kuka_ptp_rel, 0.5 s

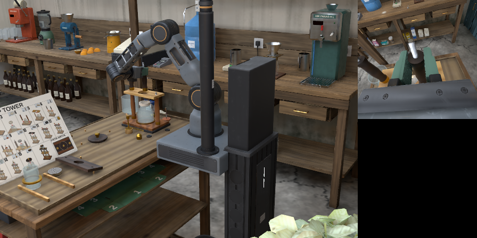R joints -9 28 104 -75 92 -47, 501 -113 327, -4 -98 -18, -100 5 -1, 24. Torso joints 575. Base. Camera -904 1451 833, 57 -75 -34, -80 -60 -4

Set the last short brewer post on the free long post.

PTP_REL {A1 3.81, A2 -4.62, A3 9.41, A4 -2.72, A5 -3.76, A6 3.99}
GRIP(0.1)
